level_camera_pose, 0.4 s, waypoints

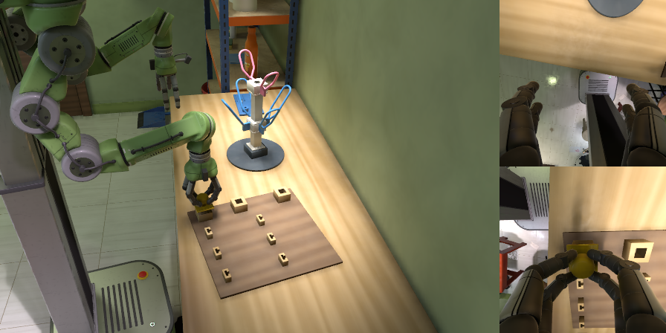R -130 854 1015, 0 100 0, 93 0 36, 13, tips 18 -15 146, 18 14 145, -18 14 145, -18 -15 145. L -273 691 1370, 0 100 0, 33 0 -94, 126, tips 18 74 147, 18 -74 147, -18 -74 147, -18 74 147. Base. Camera 1737, 1 59 81, 100 -1 0
R468713504500600500593500536013t500500500i500500500m500500500r500500500 L432673593500600500533500406126t500500500i500500500m500500500r500500500 B500500500

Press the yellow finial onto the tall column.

R468710504500600500593500536000t500509496i500487495m500488495r500513495
